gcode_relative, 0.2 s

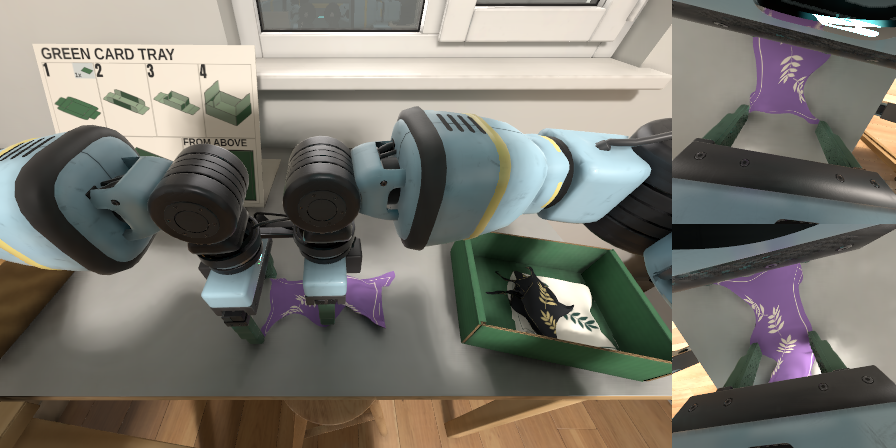R 437 12 793, 0 0 -100, 100 3 0, 66. L 425 110 793, 0 -5 -100, -100 0 0, 94. Base. Head 0 46. Camera 239 -1 1149, 70 0 -71, 0 -100 0

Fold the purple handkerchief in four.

T1 G91 G1 X-1.2 Y0.0 Z-1.0 A0.0 B0.0 C0.0 S71.1
T2 G91 G1 X-0.8 Y0.9 Z1.0 A0.0 B0.0 C0.0 S94.3
